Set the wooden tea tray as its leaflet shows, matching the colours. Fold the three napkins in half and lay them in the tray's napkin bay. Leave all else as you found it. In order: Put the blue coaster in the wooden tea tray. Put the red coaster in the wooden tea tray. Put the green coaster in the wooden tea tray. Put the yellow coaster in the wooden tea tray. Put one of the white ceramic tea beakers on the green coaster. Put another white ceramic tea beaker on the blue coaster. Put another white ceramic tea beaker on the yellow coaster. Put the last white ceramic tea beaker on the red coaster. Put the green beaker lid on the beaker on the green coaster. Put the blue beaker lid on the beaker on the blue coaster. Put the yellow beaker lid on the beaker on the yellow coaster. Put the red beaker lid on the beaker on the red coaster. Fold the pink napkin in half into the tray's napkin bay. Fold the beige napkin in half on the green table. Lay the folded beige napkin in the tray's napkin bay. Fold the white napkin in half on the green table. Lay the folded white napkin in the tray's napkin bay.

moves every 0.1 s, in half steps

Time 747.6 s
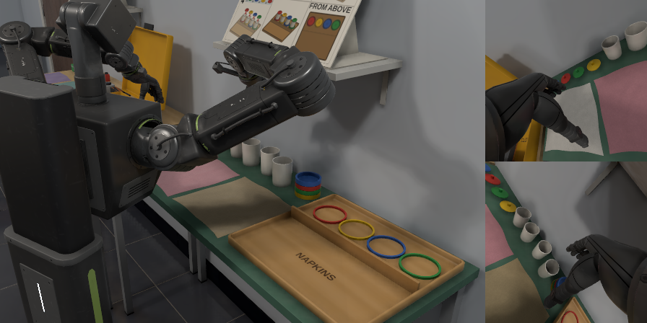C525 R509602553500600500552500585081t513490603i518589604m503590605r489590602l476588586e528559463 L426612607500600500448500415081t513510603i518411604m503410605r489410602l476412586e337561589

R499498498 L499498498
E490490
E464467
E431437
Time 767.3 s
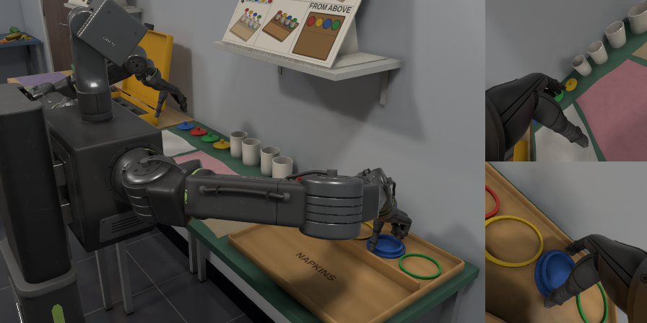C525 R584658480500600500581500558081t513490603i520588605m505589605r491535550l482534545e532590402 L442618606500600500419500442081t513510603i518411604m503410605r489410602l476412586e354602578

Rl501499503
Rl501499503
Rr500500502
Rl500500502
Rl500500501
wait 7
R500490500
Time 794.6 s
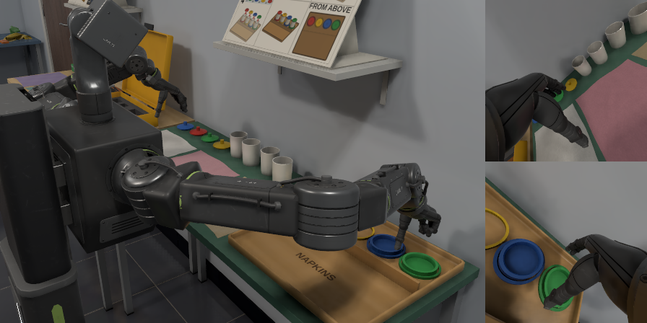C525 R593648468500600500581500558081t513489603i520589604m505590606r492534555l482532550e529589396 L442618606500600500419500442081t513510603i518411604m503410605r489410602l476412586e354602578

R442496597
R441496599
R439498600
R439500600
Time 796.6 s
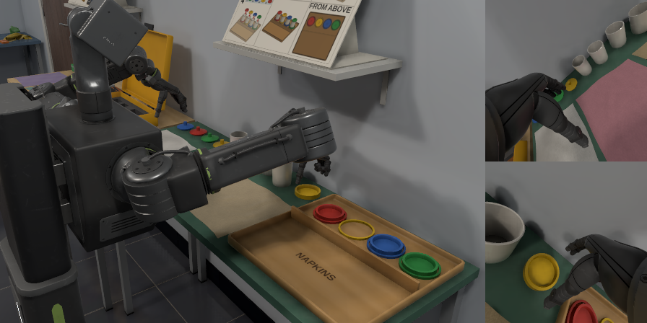C525 R548648547499600499581501558081t513489603i520589604m505590606r492534555l482532550e531583459 L442619606500600500419500442081t513510603i518411604m503410605r489410602l476412586e354602578

R484532526
R491534511
R497532503
R498522499
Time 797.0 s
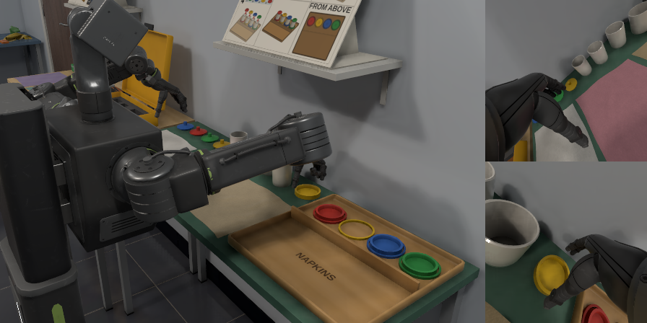C525 R546653550500600500581501558081t513489603i520589604m505590606r492534555l482532550e530587464 L442618606500600500419500442081t513510603i518411604m503410605r489410602l476412586e354602578

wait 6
R500498496
hold
hold
hold
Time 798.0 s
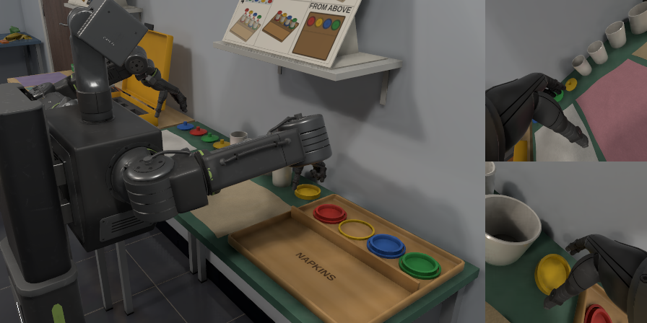C525 R546655550500600500581500558081t513489603i520589604m505590606r492534555l482532550e530588464 L442618606500600500419500442081t513510603i518411604m503410605r489410602l476412586e354602578

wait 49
R502506496
R502512496
R502518496
R499522497501498498500
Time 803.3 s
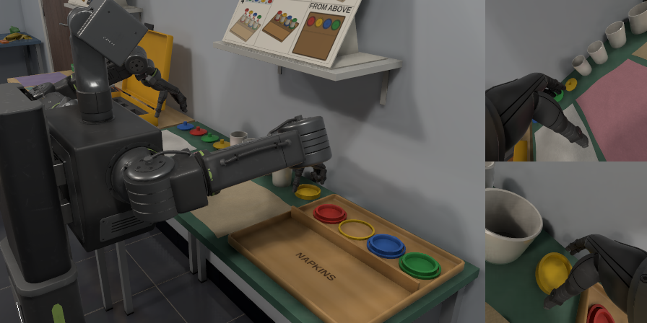C525 R546657550500600500581500558081t513489603i520589604m505590606r492534555l482532550e530589464 L442618606500600500419500442081t513510603i518411604m503410605r489410602l476412586e354602578

R499522497
R499520497e497506507
hold
hold
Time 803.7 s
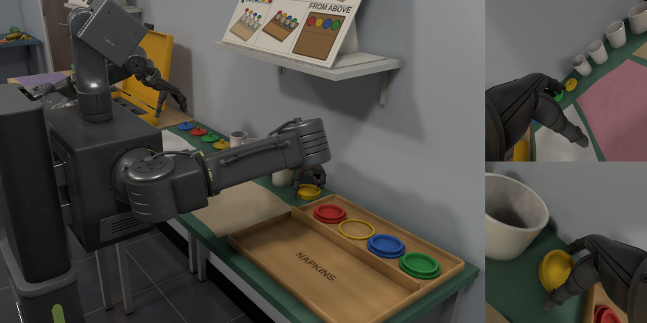C525 R546660550500600500581500559081t513489603i520589604m505590606r492534555l482532550e530590464 L442619606500600500419500442081t513510603i518411604m503410605r489410602l476412586e354602578

hold
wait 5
Rt500503501i500499501m500499500
Rt500510501i500491501m500495499
Rt500509501m500495500
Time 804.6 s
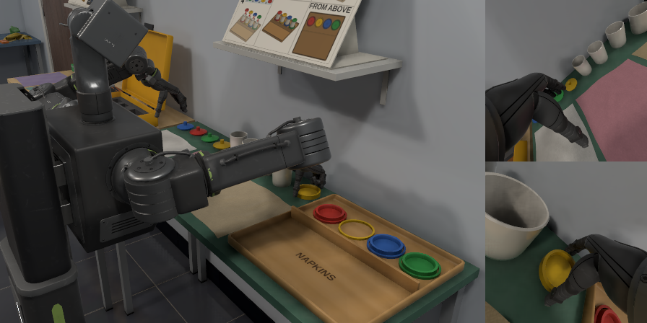C525 R546660550500600500581500559078t513495604i520584605m505587605r492534555l482532550e530590464 L442618606500600500419500442081t513510603i518411604m503410605r489410602l476412586e354602578

Rm500495500
Rt499500500i500498500m500494500
Ri500500501
Rm500495500
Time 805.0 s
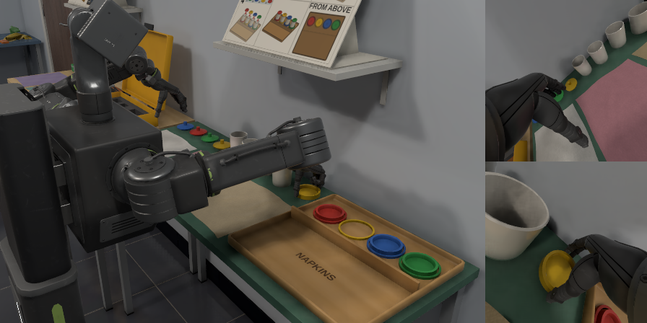C525 R546660550500600500581500559072t512496604i520581605m505581605r492534555l482532550e530590464 L442618606500600500419500442081t513510603i518411604m503410605r489410602l476412586e354602578

Rt500501500m500495500
Rt501502501m500499501
Rt501508501i500498500m500498500
Rt500513501i500496500m500496500r500500498l501501498
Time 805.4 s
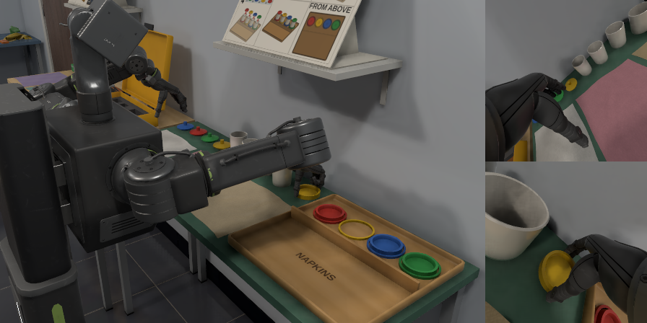C525 R546660550500600500581500559071t513498605i520581606m505580605r492534555l482532550e530590464 L442618606500600500419500442081t513510603i518411604m503410605r489410602l476412586e354602578

Rt500514501i500495500m500494499
Ri500494501m500493500r500500497
Rm500492500l500500498
Rr500500498
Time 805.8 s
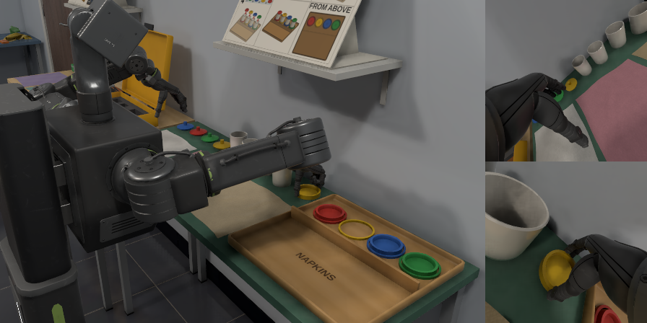C525 R546660550500600500581500559069t513499605i520580606m505580605r492534552l482533547e530590464 L442618606500600500419500442081t513510603i518411604m503410605r489410602l476412586e354602578

Rr500500498l500500498
hold
Rt499512501r500500498l500501498
hold
Rr500501498l500501498
R499492497
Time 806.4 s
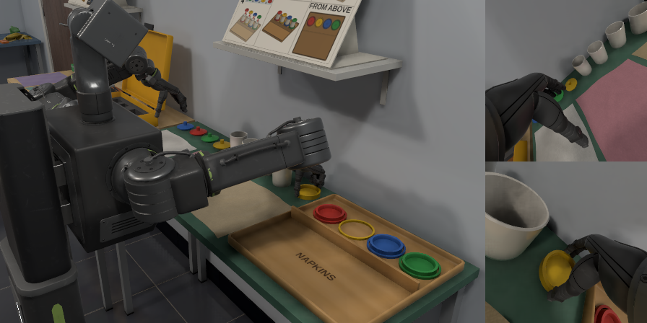C525 R546660550500600500581500559069t512499605i520580606m505580605r492534549l482534544e530590464 L442618606500600500419500442081t513510603i518411604m503410605r489410602l476412586e354602578

R499484497
R501472498t501512501r500501499l500501499
R501464498
R499460497
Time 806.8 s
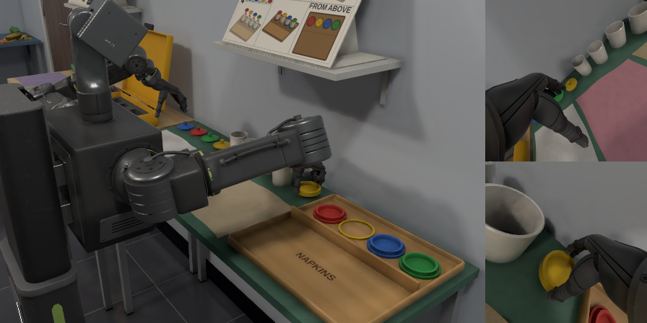C525 R546657550501600500581499559069t512498605i520580606m505580605r492535548l482535543e530588464 L442618606500600500419500442081t513510603i518411604m503410605r489410602l476412586e354602578

R500458496
R501460492r500501499
R504464486499502502500
R509472474
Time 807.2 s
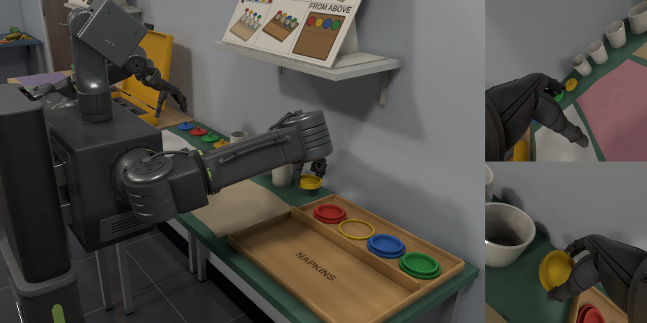C525 R546651550500600500581500559069t512498605i520580606m505580605r492536547l482535543e530585462 L442618606500600500419500442081t513510603i518411604m503410605r489410602l476412586e354602578

R519482456
R528490436e519486441
R538494418e522486429
R543496407e523490418
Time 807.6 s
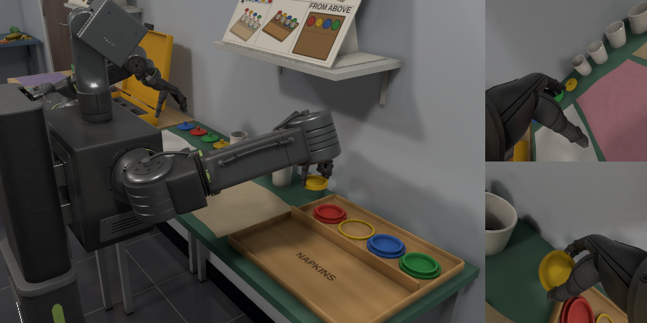C525 R551648541500600500581500558069t512498605i520580606m505580605r492536547l482535543e533583454 L442618606500600500419500442081t513510603i518411604m503410605r489410602l476412586e354602578

R544498404e520490410
R543500401
R544500399
R544498399
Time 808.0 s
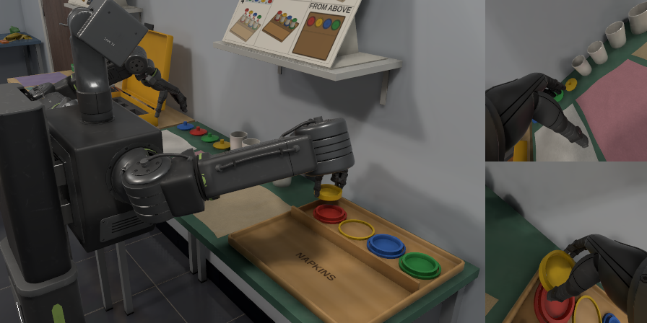C525 R558648526500600500581500558069t512498605i520580606m505580605r492536547l482535543e536582439 L442618606500600500419500442081t513510603i518411604m503410605r489410602l476412586e354602578

R544498399
R544500399
R545500402e496504415
R541500411e492502422
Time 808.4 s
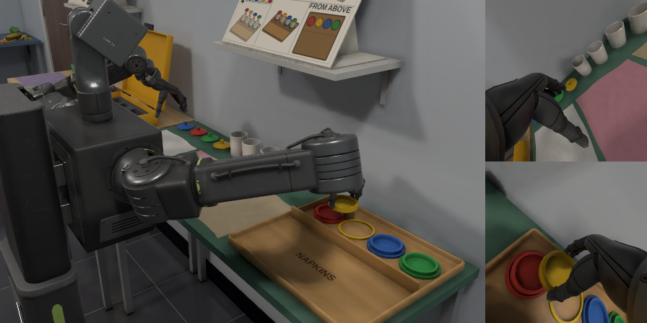C525 R565648510500600500581500558069t512498605i520580606m505580605r492536547l482535543e536583424 L442618606500600500419500442081t513510603i518411604m503410605r489410602l476412586e354602578

R535502421e491502435
R524510441
R517520462
R509526480
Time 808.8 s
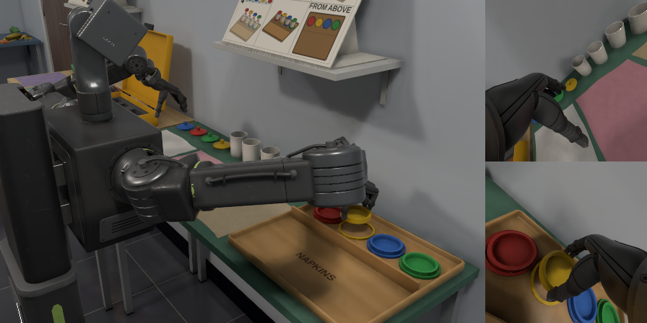C525 R570650500500600500581500558069t512498605i520580606m505580605r492536547l482535543e535584415 L442618606500600500419500442081t513510603i518411604m503410605r489410602l476412586e354602578

R505530489
R501526494
hold
hold
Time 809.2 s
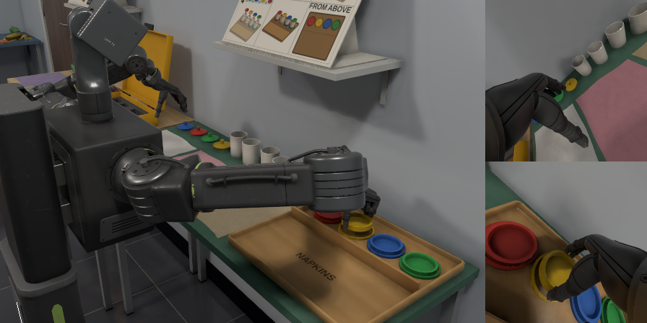C525 R570654499500600500581500558069t512498605i520580606m505580605r492536547l482535543e536586415 L442618606500600500419500442081t513510603i518411604m503410605r489410602l476412586e354602578

hold
hold
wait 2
R498504499
R499508497
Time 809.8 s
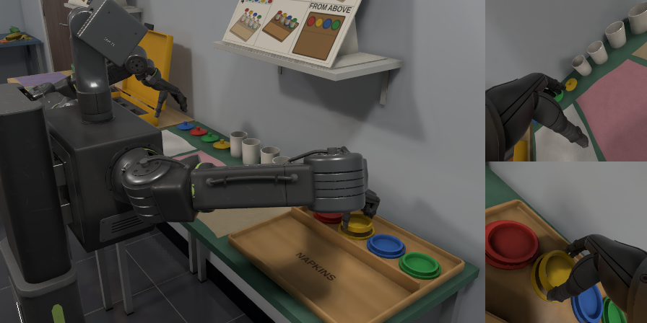C525 R570655499500600500581500558069t512498605i520580606m505580605r492536547l482535543e536586415 L442618606500600500419500442081t513510603i518411604m503410605r489410602l476412586e354602578

R499512497
R501514498501498498500
R501514498
R501514498
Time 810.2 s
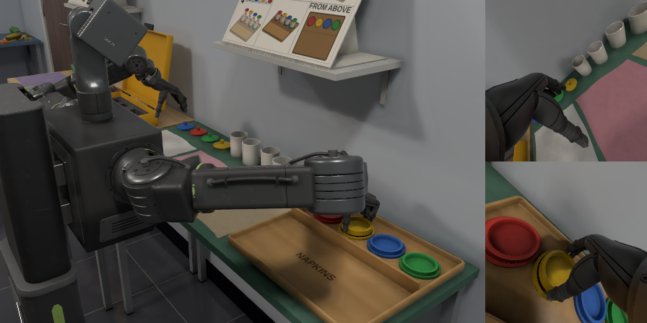C525 R571657499500600500581500559069t512498605i520580606m505580605r492536547l482535543e536587415 L442618606500600500419500442081t513510603i518411604m503410605r489410602l476412586e354602578

R499510497t500512501i499494501m501493500
hold
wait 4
R498500499
hold
